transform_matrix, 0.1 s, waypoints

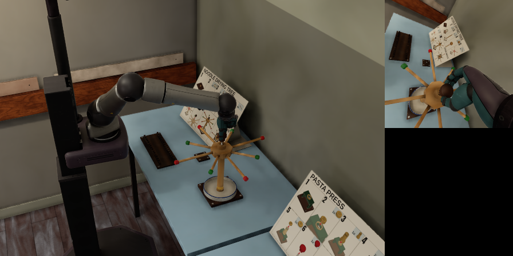R 520 -199 1079, -5 -1 -100, 48 88 -3, 31, tips 15 23 124, 24 69 125, 7 69 125, -10 43 56, -22 42 51. Base. Camera -46 -1614 2115, 25 80 -55, 95 -30 0
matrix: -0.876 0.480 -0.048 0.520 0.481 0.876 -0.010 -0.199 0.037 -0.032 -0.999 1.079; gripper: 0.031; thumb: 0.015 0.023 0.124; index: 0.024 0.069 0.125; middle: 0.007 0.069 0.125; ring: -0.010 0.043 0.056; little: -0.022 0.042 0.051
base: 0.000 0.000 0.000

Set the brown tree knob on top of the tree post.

matrix: -0.977 0.208 -0.055 0.521 0.209 0.978 -0.011 -0.198 0.052 -0.022 -0.998 1.078; gripper: 0.017; thumb: 0.017 0.043 0.119; index: 0.022 0.058 0.122; middle: 0.006 0.061 0.122; little: -0.021 0.041 0.051
base: -0.001 -0.001 0.000
